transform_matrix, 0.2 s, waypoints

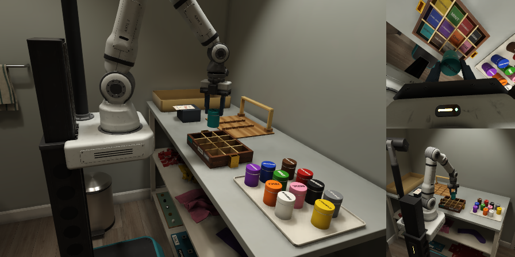R 411 -83 201, 0 -1 -100, 71 -70 1, 48. Base. Camera -27 -955 497, 35 87 -36, 93 -36 4
matrix: 0.702 0.712 0.000 0.411 0.712 -0.702 -0.010 -0.083 -0.007 0.007 -1.000 0.201; gripper: 0.048
base: 0.000 0.000 0.000

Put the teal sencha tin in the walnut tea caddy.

matrix: 0.702 0.712 0.000 0.407 0.712 -0.702 -0.003 -0.026 -0.002 0.003 -1.000 0.190; gripper: 0.043
